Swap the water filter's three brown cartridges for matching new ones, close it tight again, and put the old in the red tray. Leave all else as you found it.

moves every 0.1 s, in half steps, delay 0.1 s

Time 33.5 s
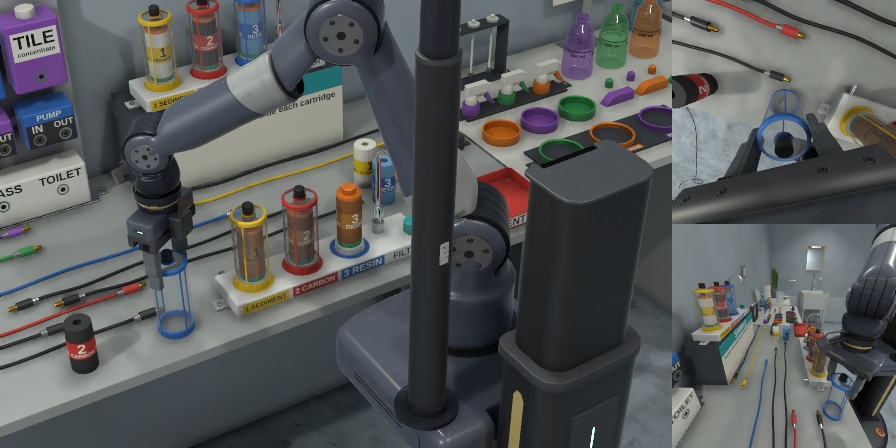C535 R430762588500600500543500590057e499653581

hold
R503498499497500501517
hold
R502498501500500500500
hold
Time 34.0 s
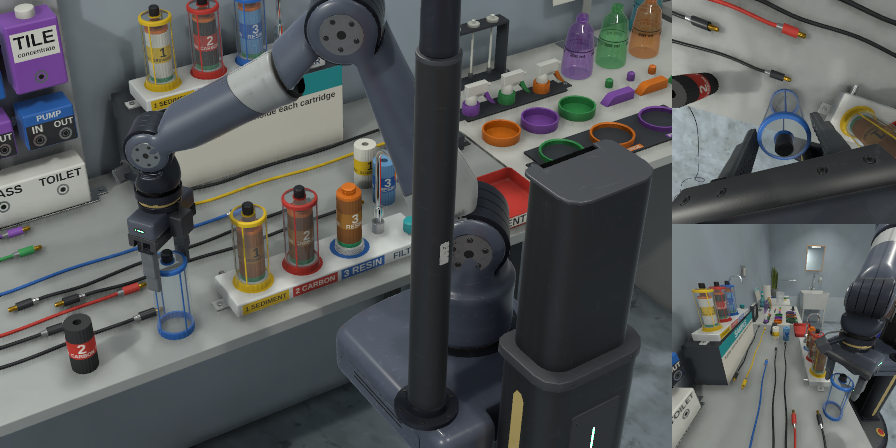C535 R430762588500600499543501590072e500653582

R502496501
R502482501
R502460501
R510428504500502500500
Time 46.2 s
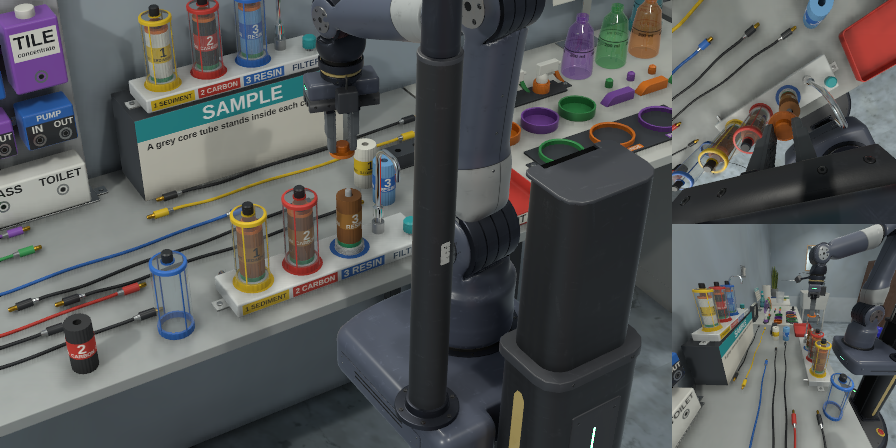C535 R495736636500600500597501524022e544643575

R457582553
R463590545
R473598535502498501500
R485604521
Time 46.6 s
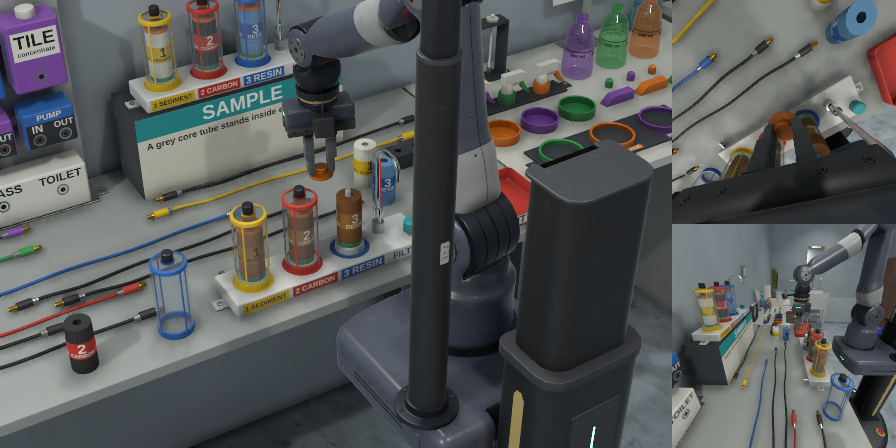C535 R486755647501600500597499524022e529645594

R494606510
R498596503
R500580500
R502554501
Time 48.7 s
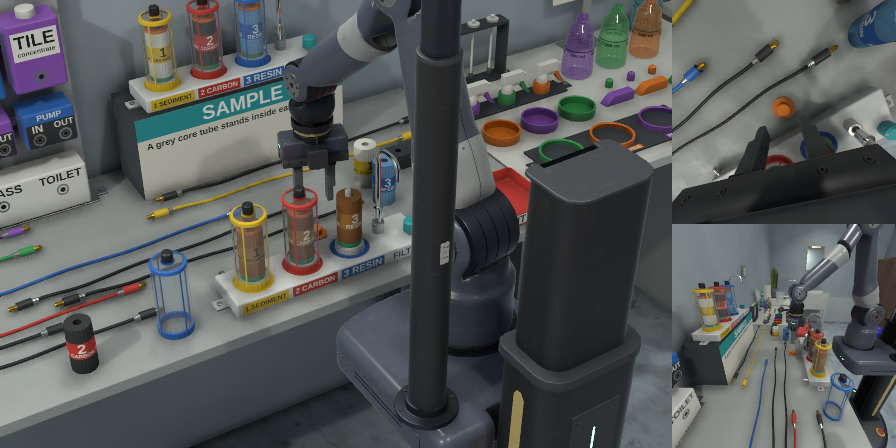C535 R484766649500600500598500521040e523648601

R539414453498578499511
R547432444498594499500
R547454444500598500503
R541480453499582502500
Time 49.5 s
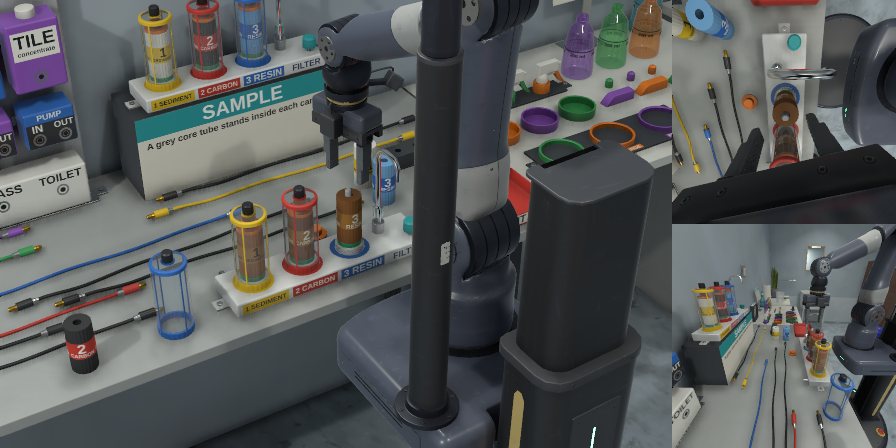C535 R498746632500600500570500429057e544643576

hold
hold
R502500501
R502502501
R502512501
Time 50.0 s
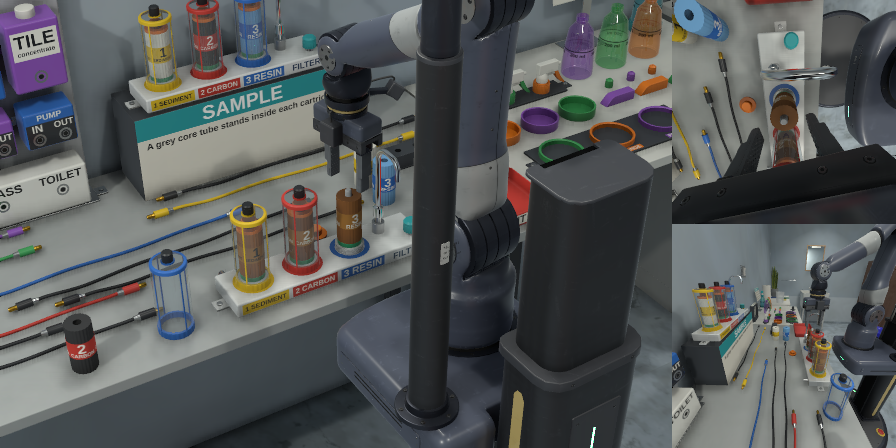C535 R498748632500600500569500427057e543643577

R502524501500498500500
R502542501
R502556501
R502548501
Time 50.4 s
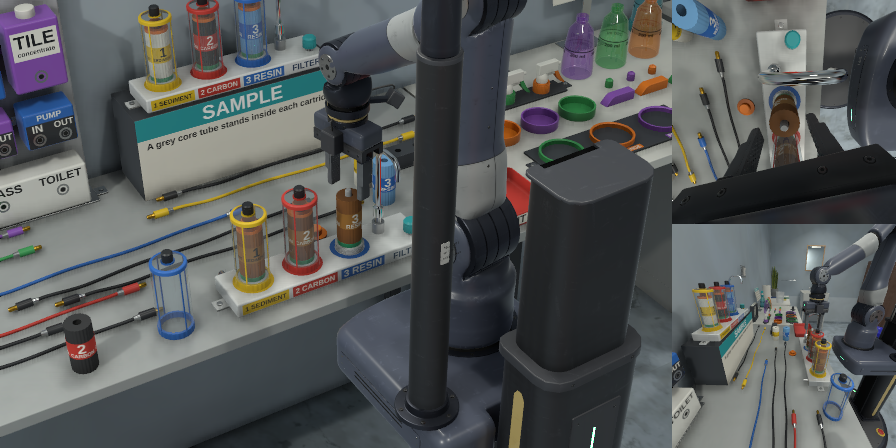C535 R498754632500600500569500428057e541643580

R501530498
R501514498500500500500
hold
hold
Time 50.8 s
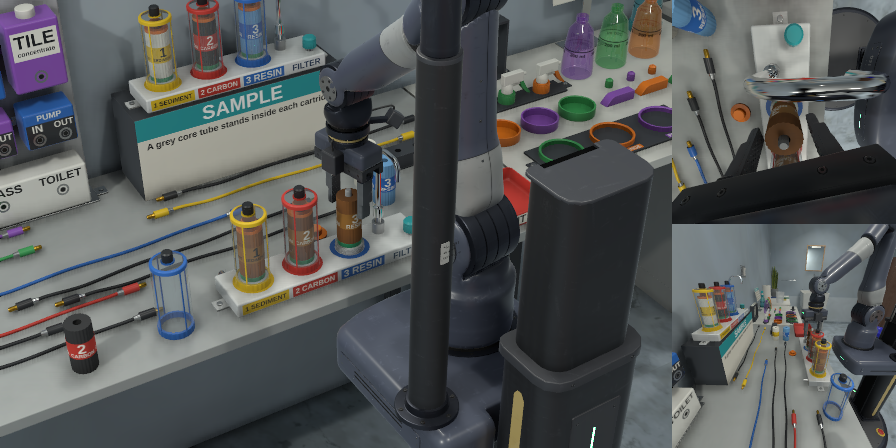C535 R498762632500600500569500428057e537643585

R502500501500500500460
R502500501500500500460
R500498500500500500460
R500498500500500500460
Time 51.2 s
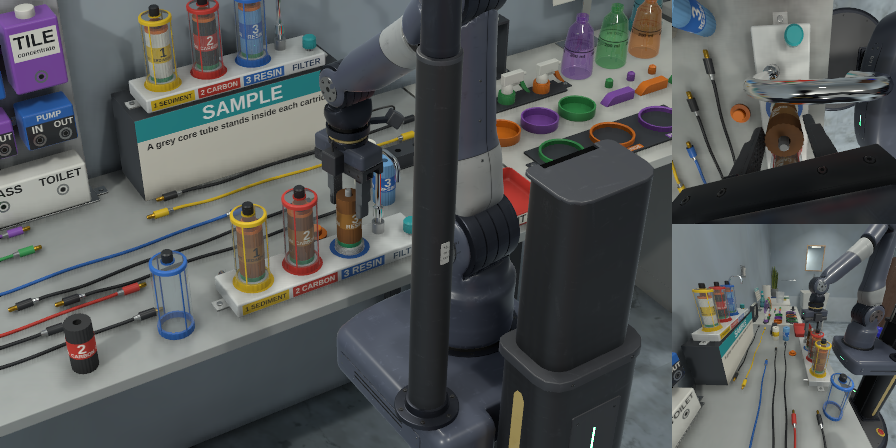C535 R498762632500600500569500428045e537643585

R500500500500500500490
R502500501500500500490
R503498499500500500490
hold
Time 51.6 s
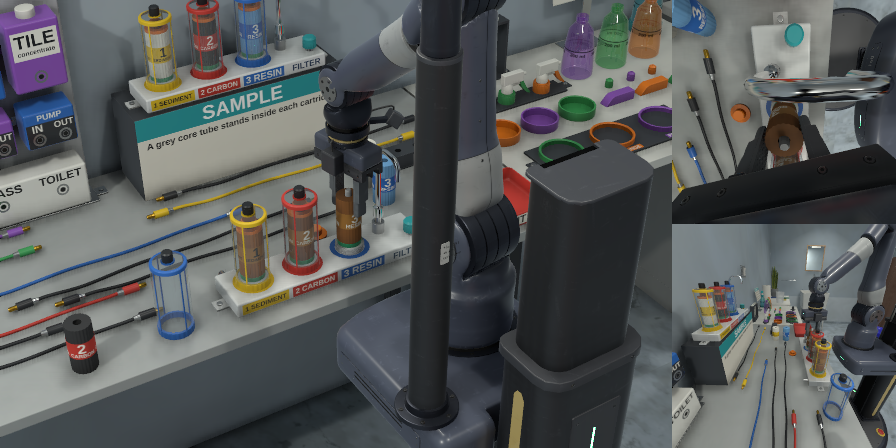C535 R498762632500600500569500428040e536643585

hold
R500500500
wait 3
R502482501
R502462501
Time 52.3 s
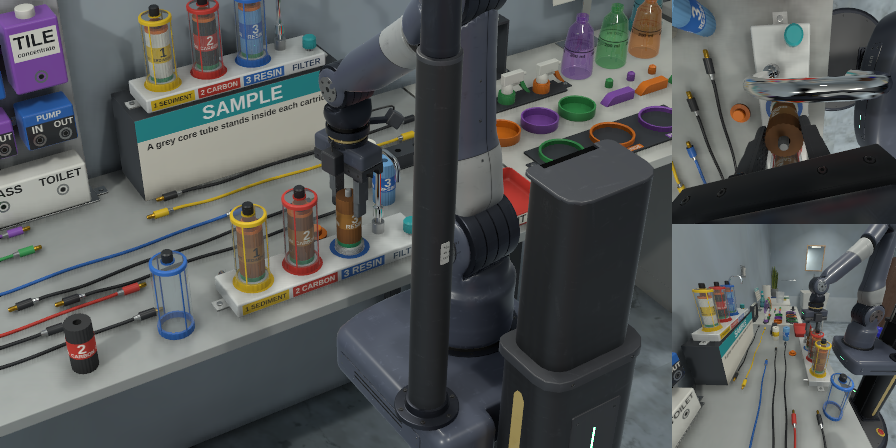C535 R498761632500600500569500428040e537643585

R500446500
R500436500
R502434501
R502430501
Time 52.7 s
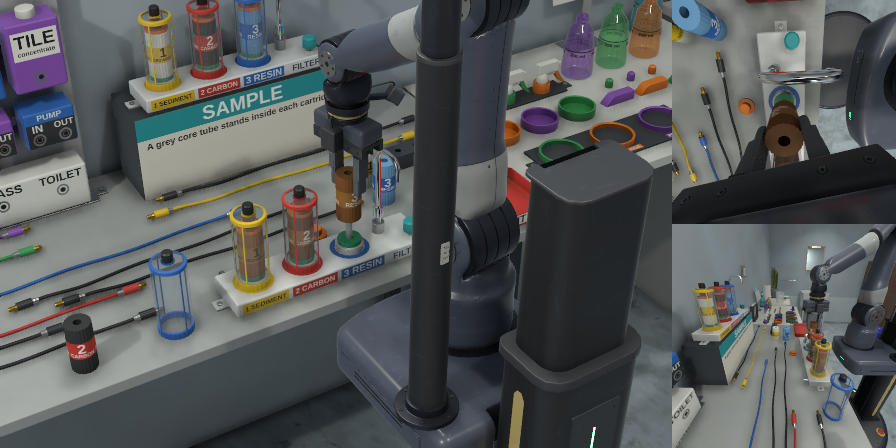C535 R498749632500600500569500428040e542642578

R500422500
R502412501
R507400504500502500500
R516396508500506500500
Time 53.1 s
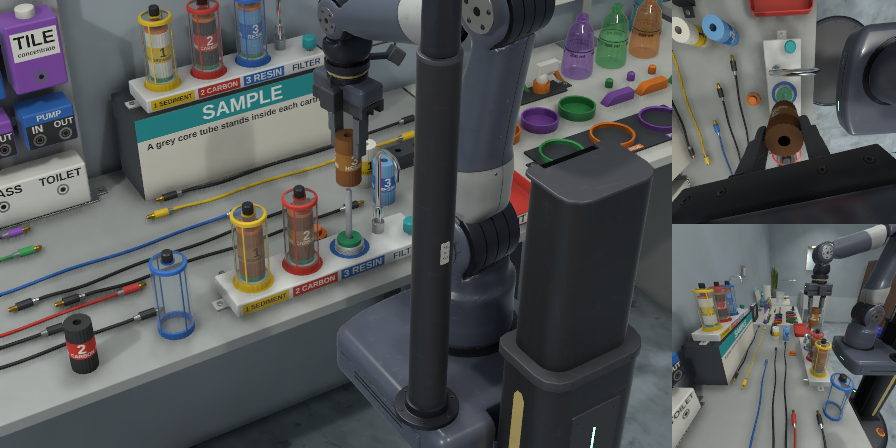C535 R499731632500600500569500428040e548643570

R545422523500516500500
R573458541498528499500
R592492553498536499500
R602514559501540498500
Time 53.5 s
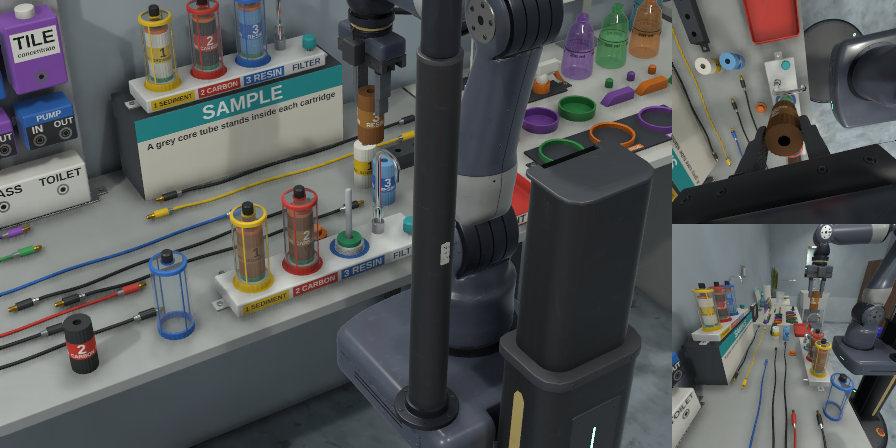C535 R510716639499600500557500418040e550644564

R607522559501542498500
R610524562501542498500
R608522560501542498500
R608522560501542498500
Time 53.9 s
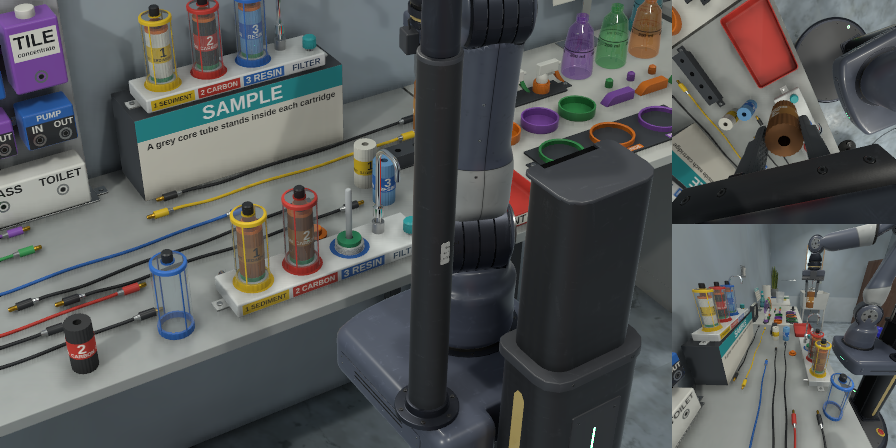C535 R533720652499600500529500404040e544643568

R610522562501542498500
R607526562501540498500
R604538560501540498500
R595554555501538498500
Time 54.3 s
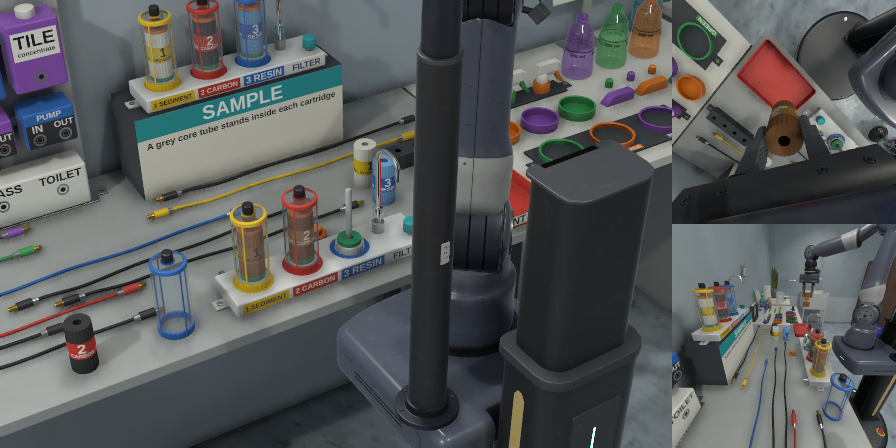C535 R557726665499600500499500400040e543643582

R573580541500528500500
R547596527500518500500
R523582512
R508554503
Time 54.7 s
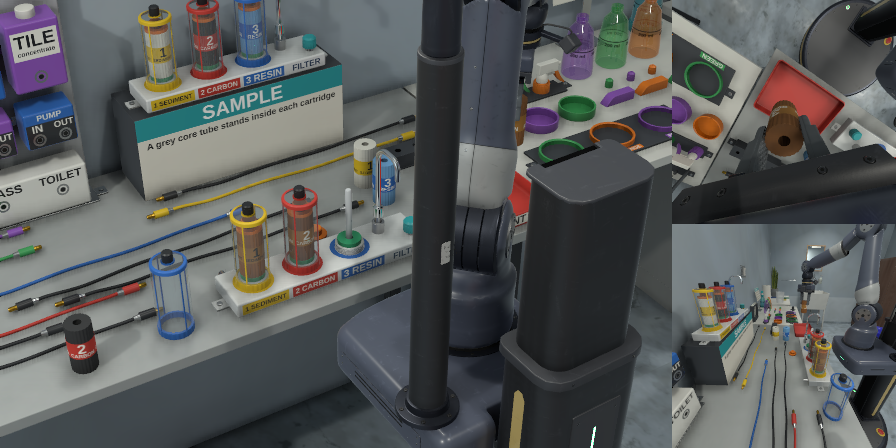C535 R571743673499600500480499402040e549645598

R501528498
hold
hold
hold
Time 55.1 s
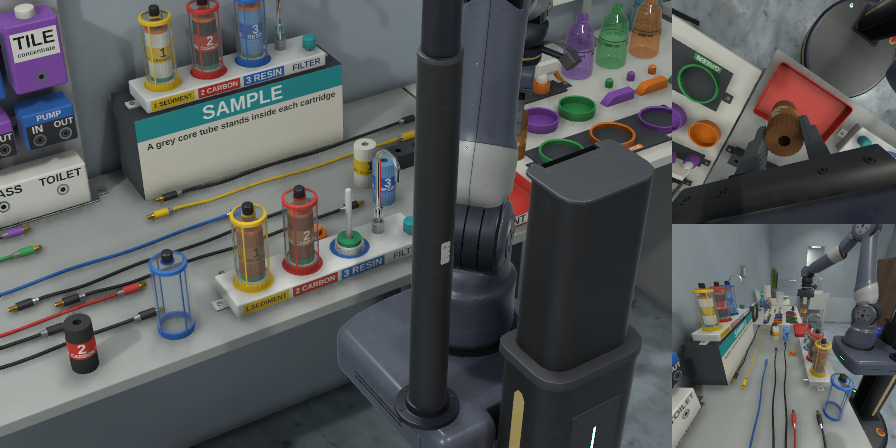C535 R571748673499600500480500402040e550646602

hold
hold
R498500499
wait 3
R500512500
R500532500
R502560501
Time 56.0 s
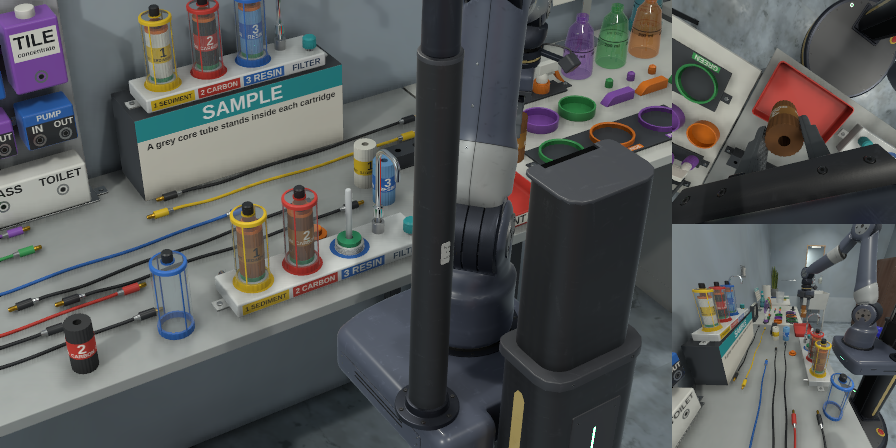C535 R571750673499600500480500402040e550646603

R503580502
R503584502
R503574502501500498500
R502550501
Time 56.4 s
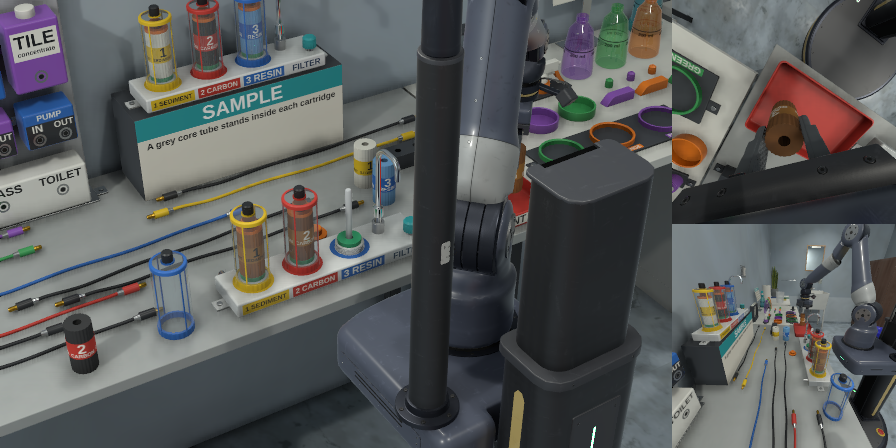C535 R572767673499600500480500402040e553650612

R500526500
R498510499
hold
hold
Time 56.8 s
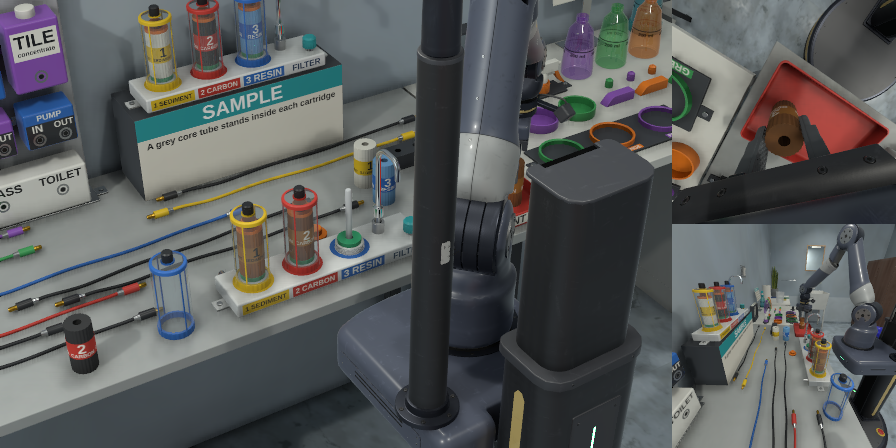C535 R572773673500600500480500402040e555652617

hold
R501498498500500500518
hold
hold
R500500500
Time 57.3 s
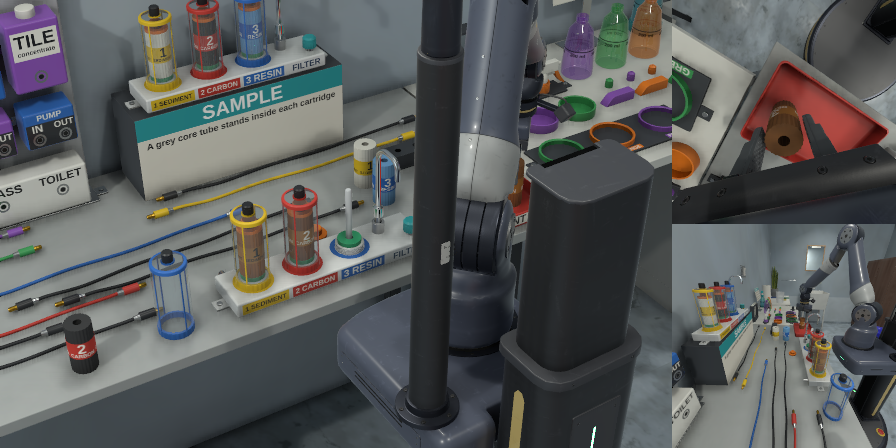C535 R572773673500600500480500402053e555652617

R500490500
R500474500
R496450500
R486426500498502499500
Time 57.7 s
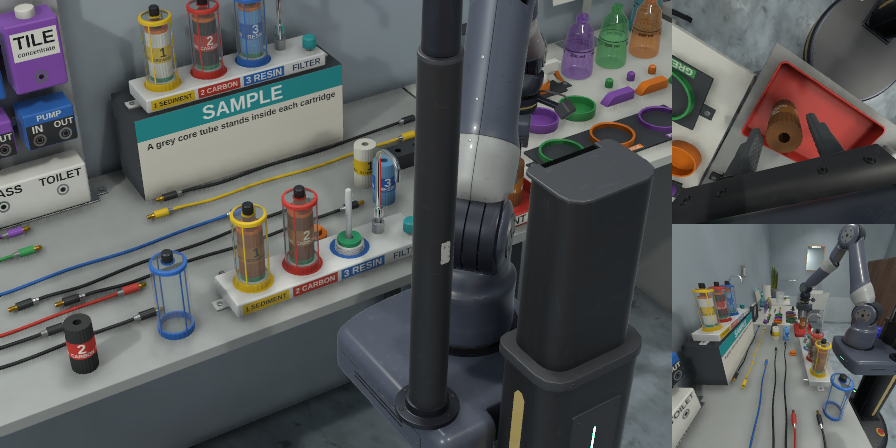C535 R572770673500600500480500402058e554651615

R460430503498504499500
R428460507500508500500
R400490509499512502500
R387506512499514502500
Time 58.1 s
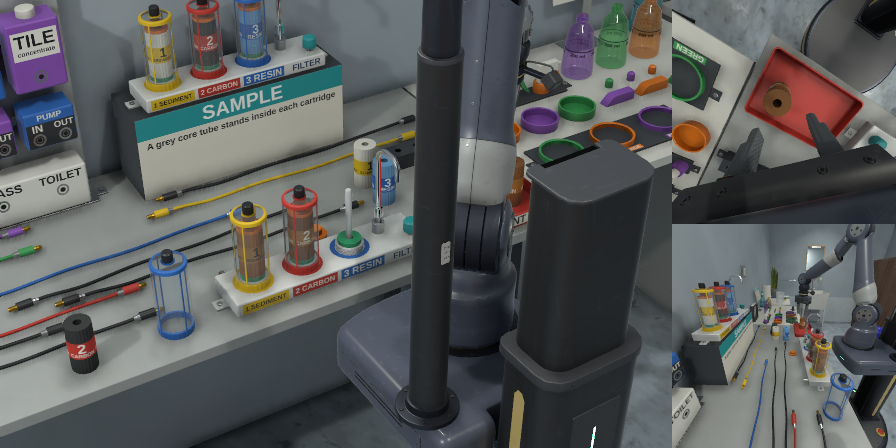C535 R563757674501600500477500403058e549648607

R384512512500514500500
R381516513502514501500
R383516514501512503500
R386514514499512502500
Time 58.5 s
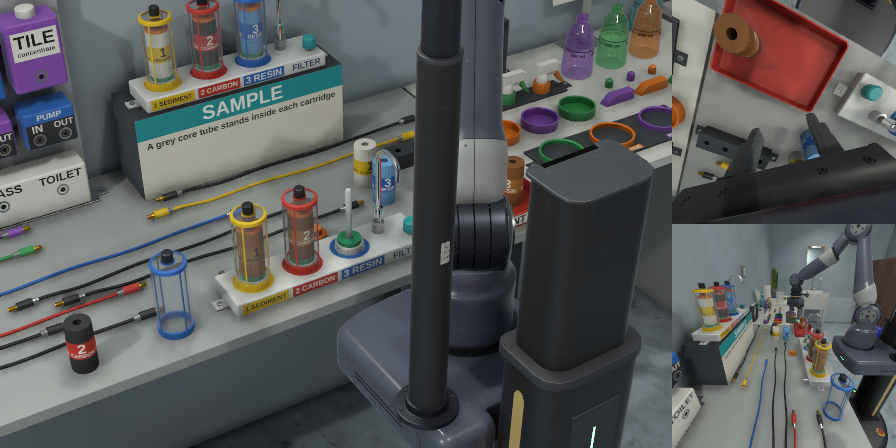C535 R537759677501600500467500406058e541648610

R404512511500512500500
R435508506502508501500
R465504504501504503500
R487502502
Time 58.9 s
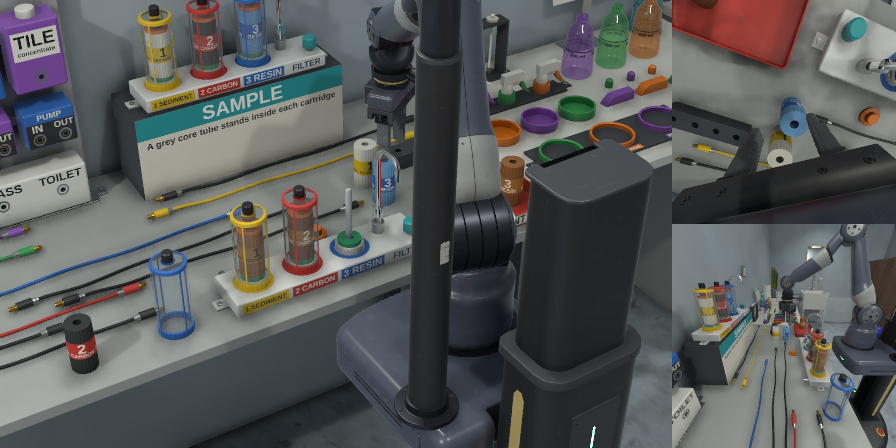C535 R517762679501600500459500409058e533651614

hold
hold
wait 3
R503498499
hold
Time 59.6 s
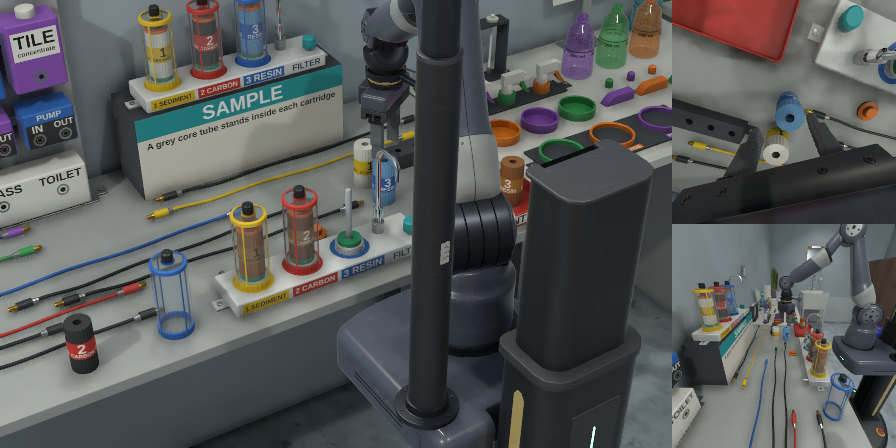C535 R515762680500600499459500409058e533651615

hold
hold
R499508494
R497520489
R498538487
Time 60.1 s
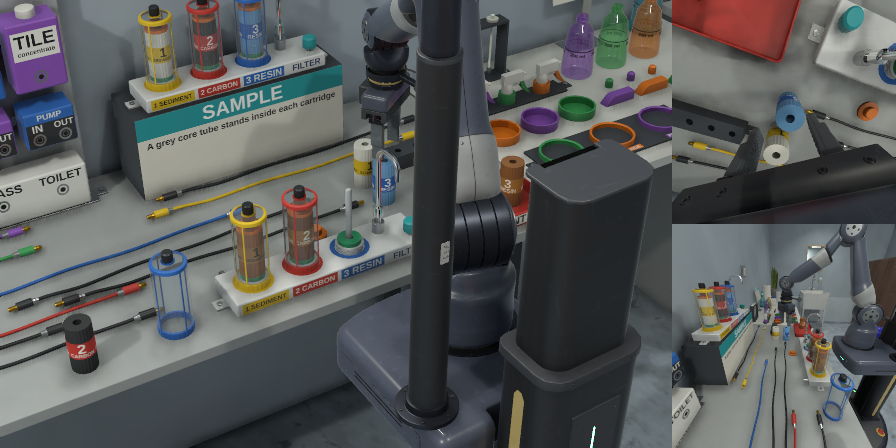C535 R515763679500600500459500409058e533651615

R499550490
R499542494
R499528497
R501512498
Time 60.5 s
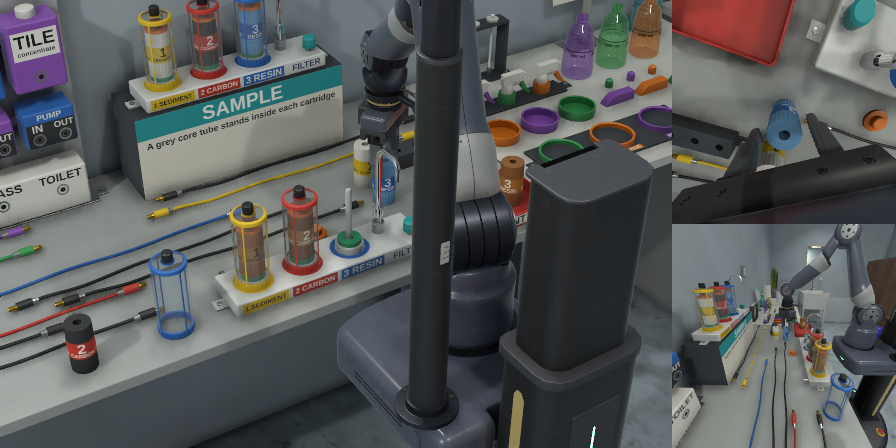C535 R514772677500600499459499409058e531653619

hold
hold
R500500500500500500460
R500500500500500500460
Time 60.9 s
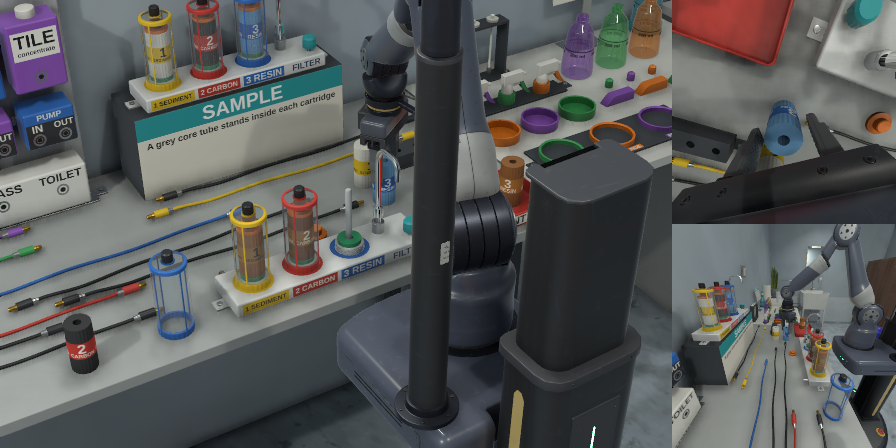C535 R514774677500600499459500409058e531654620

R501500498500500500460
R503498499502500501460
R503498499502500501490
R500498500500500500490
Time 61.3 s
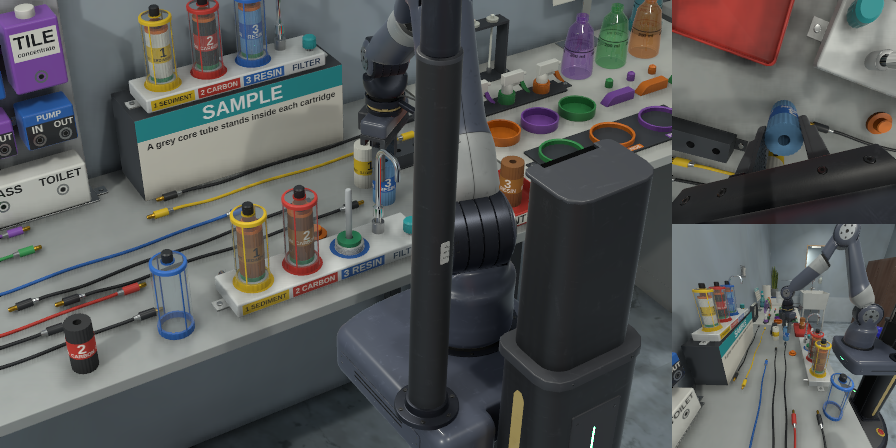C535 R515774677500600500459500409039e531654620

R500500500500500500490
hold
R501498498
hold
hold
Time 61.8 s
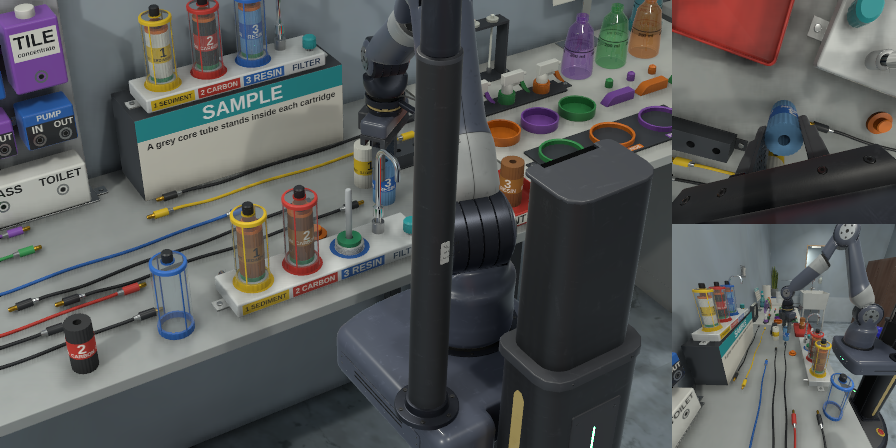C535 R514774677500600500459500409039e531654620

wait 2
R501484498
R501462498
R501432498
R500406500
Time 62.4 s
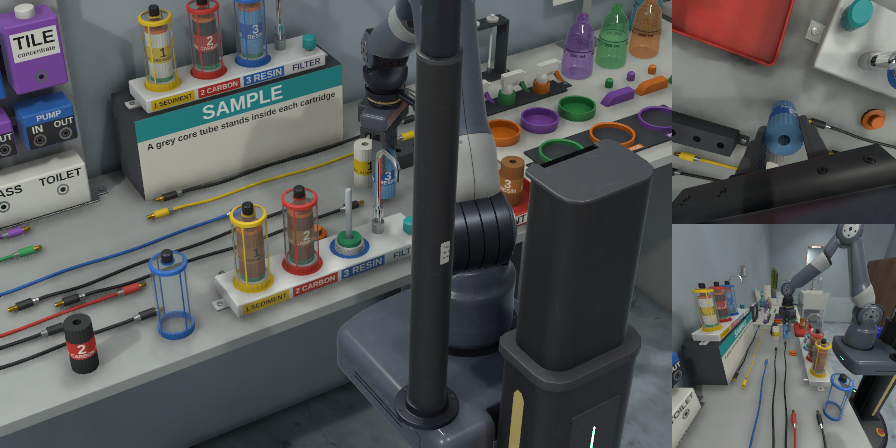C535 R514768677500600500459500409039e532652617

R500390500
R501388498
R500388493498498499500
R496388483498494499500
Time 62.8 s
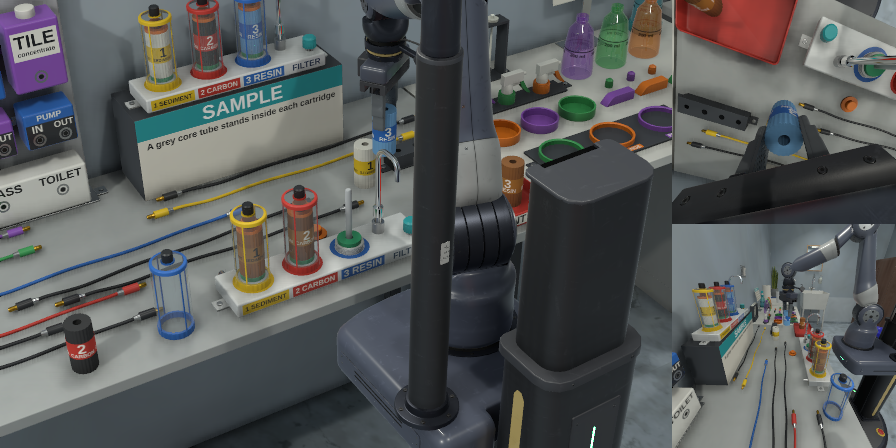C535 R514744677500600500459500409039e535647605

R488398462500486500500
R480410441500478500500
R473430422500472500500
R467448409500466500500
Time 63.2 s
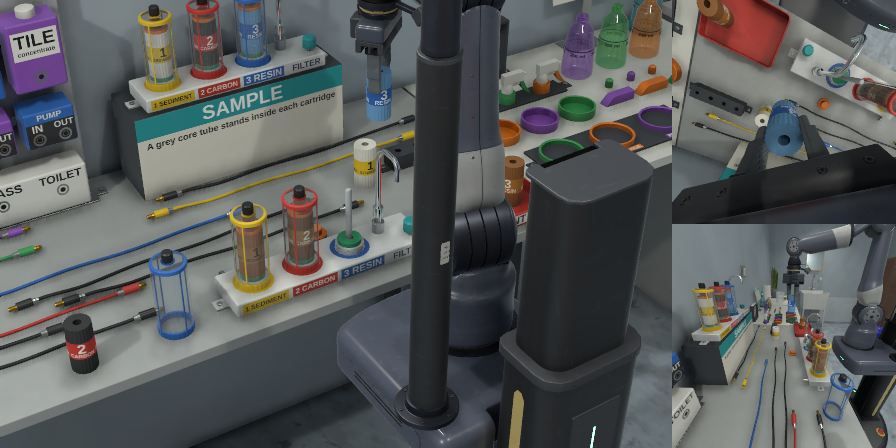C535 R511723667500600500471500404039e538644591

R465462401500462500500
R465468398498462499500
R465472401497462501500
R468476407497464501500
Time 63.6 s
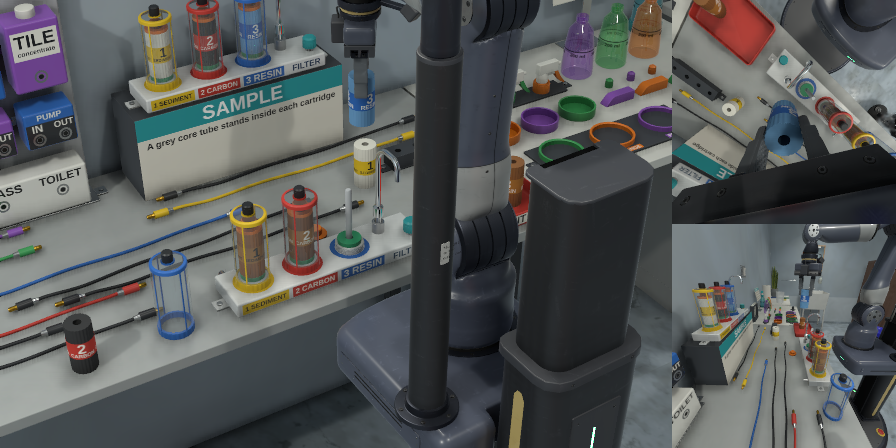C535 R503714645501600501499501400039e545643574

R477482431500474500500
R486488458500484500500
R493496481
hold
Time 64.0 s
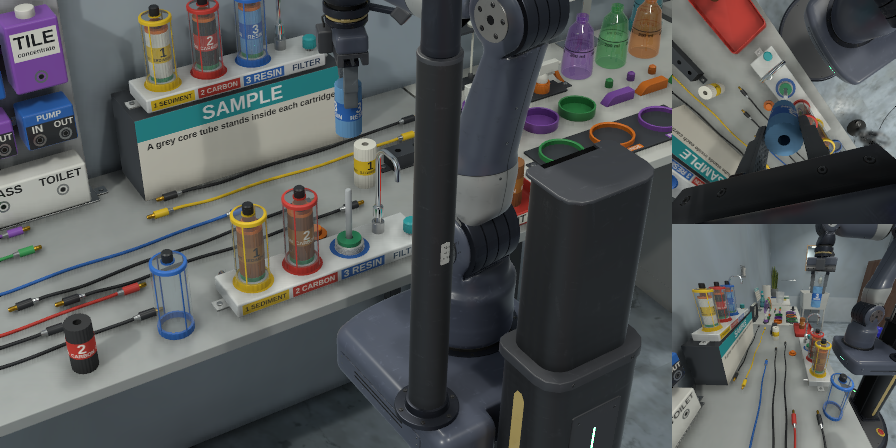C535 R498710632501600501516501401039e552644566

R499500502
hold
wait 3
R501500503
hold
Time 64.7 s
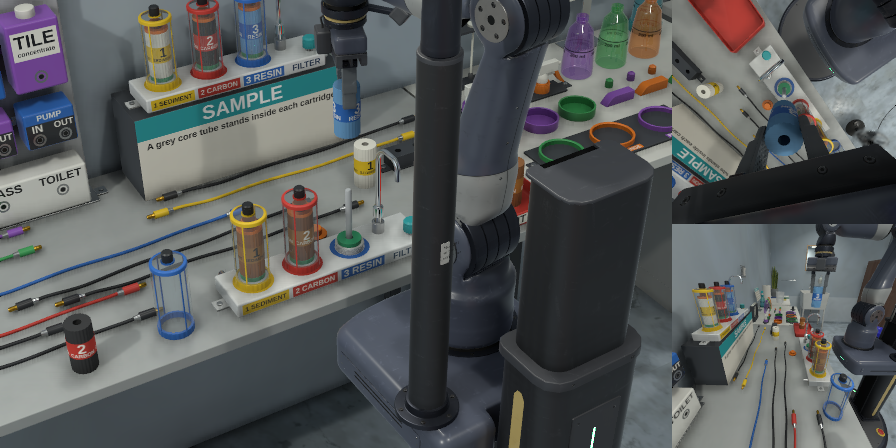C535 R498711632501600500516500401039e552644566

hold
hold
R500512500
R500528500
R500552500
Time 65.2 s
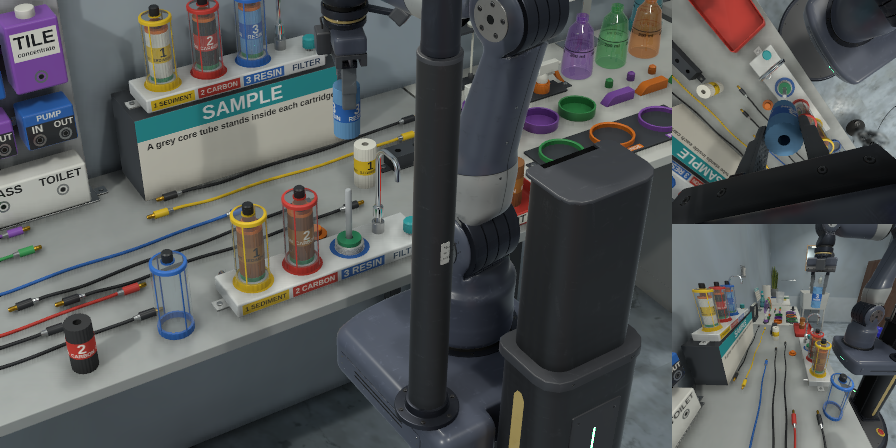C535 R498712632501600500516500401039e552644566

R500574500499500502500
R499586502
R499584502
R500566500
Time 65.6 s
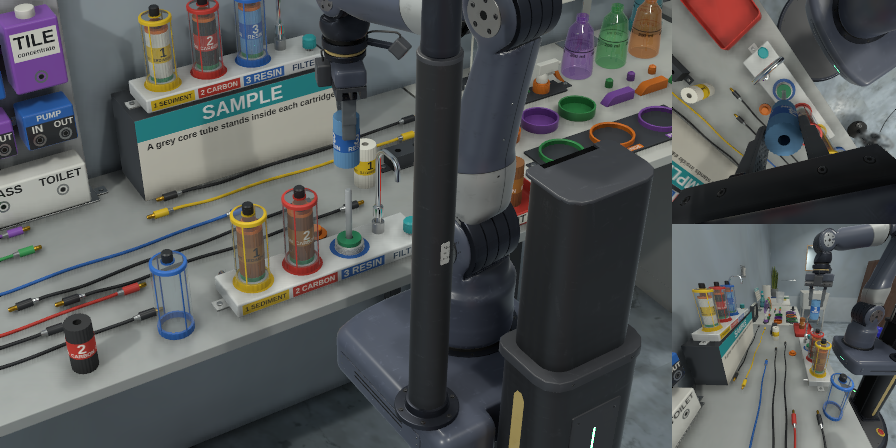C535 R498727632500600500516500401039e549643569

R500546500
R502528501
R502518501
hold
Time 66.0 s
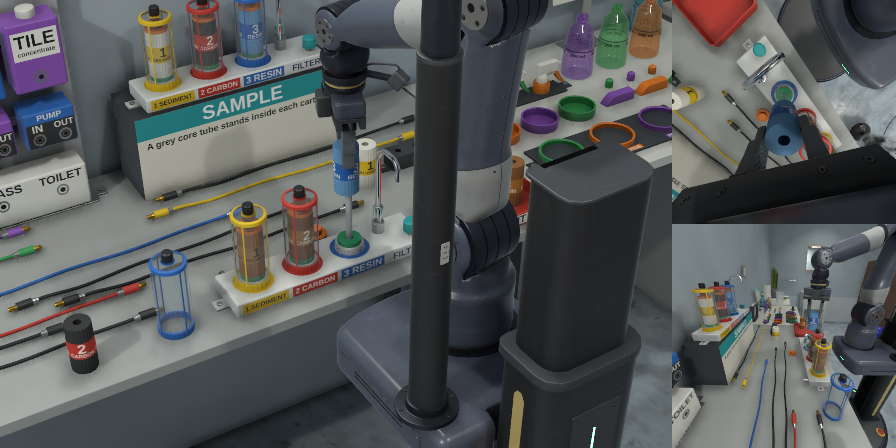C535 R497738632500600500516500401039e547643572

hold
hold
hold
R500494500
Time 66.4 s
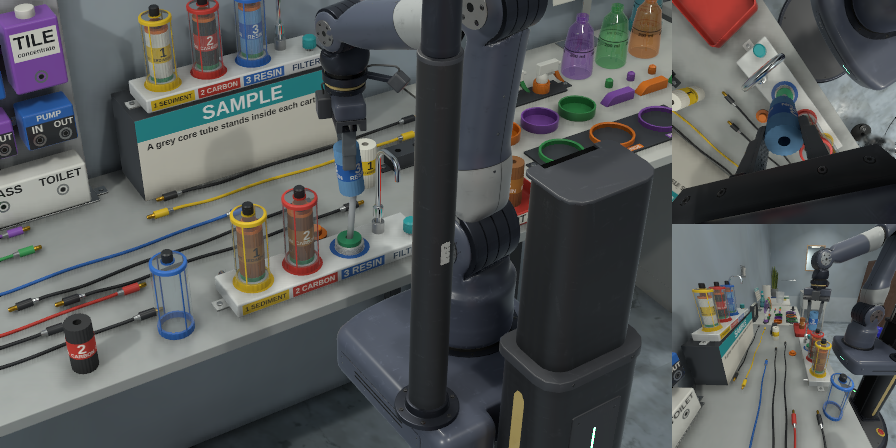C535 R498738632500600500516500401038e546643573

R500474500
R503440499
R503414499
R503402499
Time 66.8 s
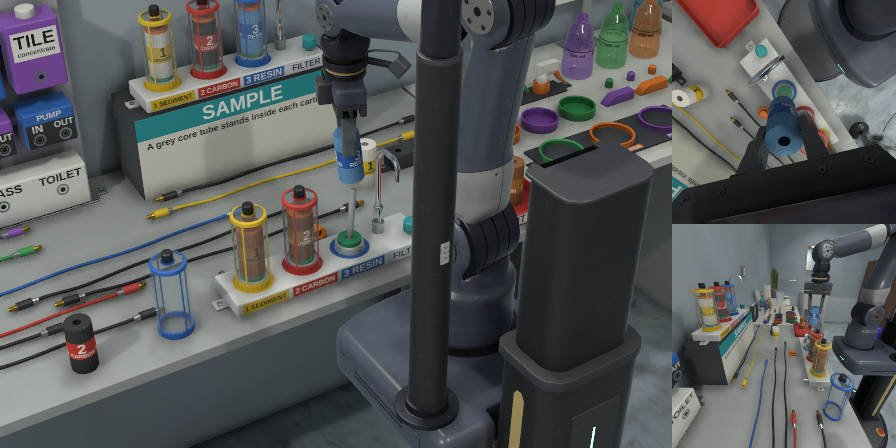C535 R498730632500600500516500401038e548643570

R503406499
R503430499
R502458501
R500480500
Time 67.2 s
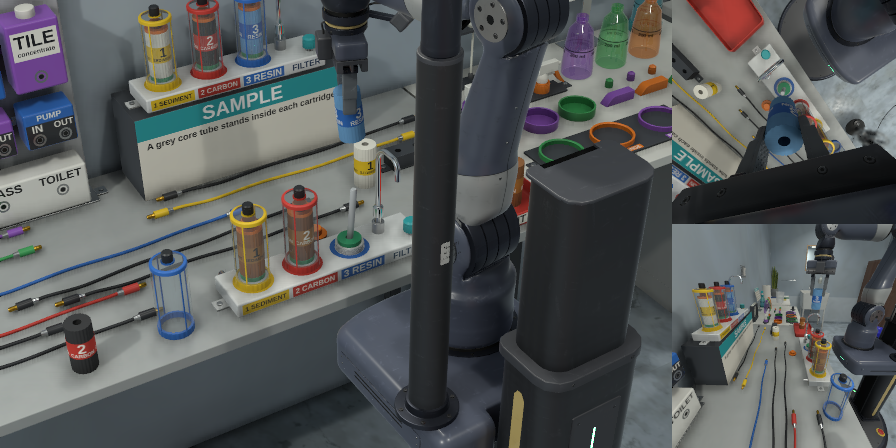C535 R498712632500600500516500401038e552644566

R500494500
hold
hold
R502512501499500502500
R503528502500500504500
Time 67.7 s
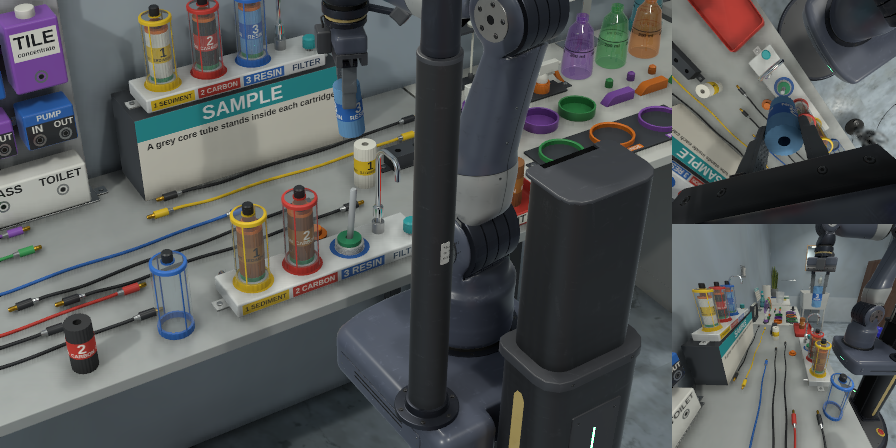C535 R498711632500600500516500401038e552644566

R505554503499498506500
R505576503499498509500
R505588503498500511500
R506586501498500511500
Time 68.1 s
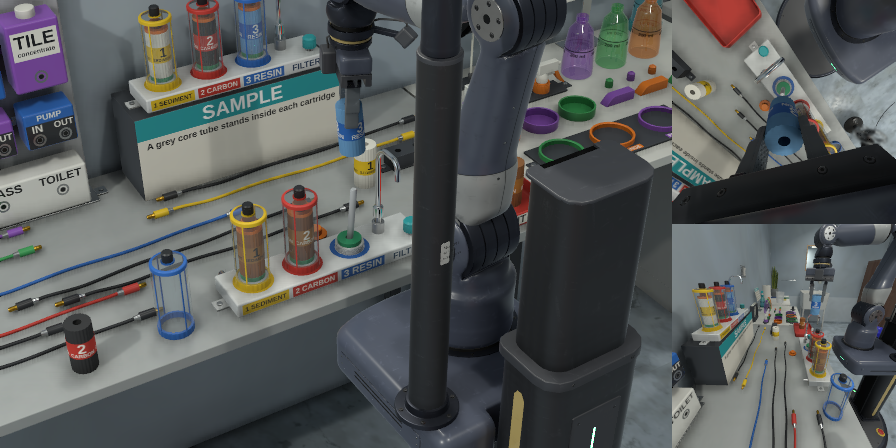C535 R499722632495600499517500401038e551644566

R504568500500500507500
R503546499
R502528501
R502518501
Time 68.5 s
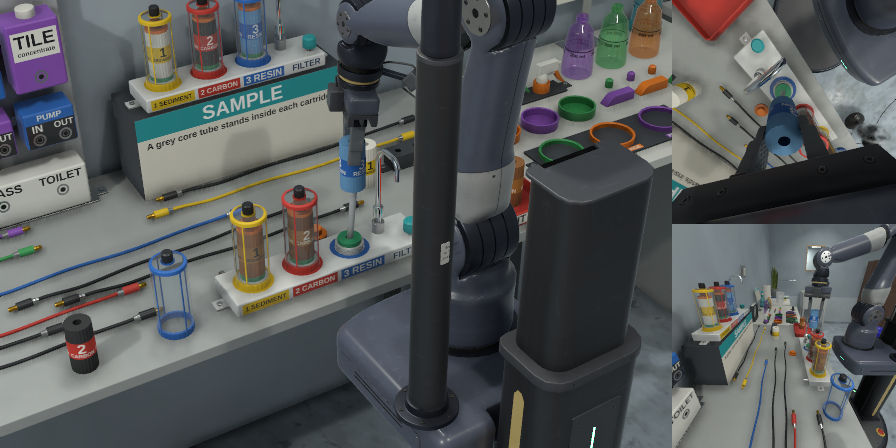C535 R499737632490599498517500401038e548643569

R500508500
hold
hold
hold
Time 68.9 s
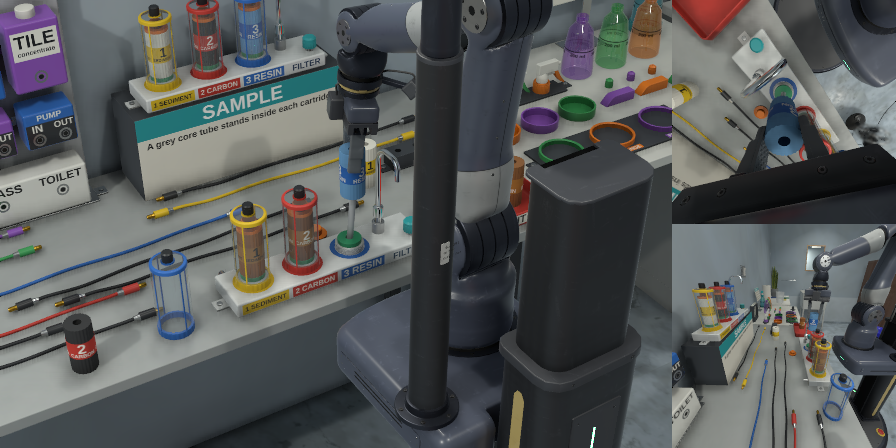C535 R499740632490599498517500401038e547643570

hold
R500510500
R500524500
R498538499
R497548498
